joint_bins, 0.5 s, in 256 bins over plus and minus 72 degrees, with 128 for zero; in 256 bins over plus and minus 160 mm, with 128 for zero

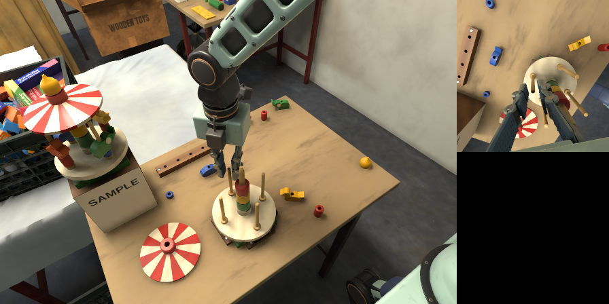R joints -9 28 12 110 -9 43 -104, 465 148 141, 1 -1 -100, -76 -65 0, 22. Torso joints 356. Base. Camera 105 330 656, 59 -31 -75, -53 -85 -7

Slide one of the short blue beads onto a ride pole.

130 123 129 124 130 136 125 40 128 128 128 128
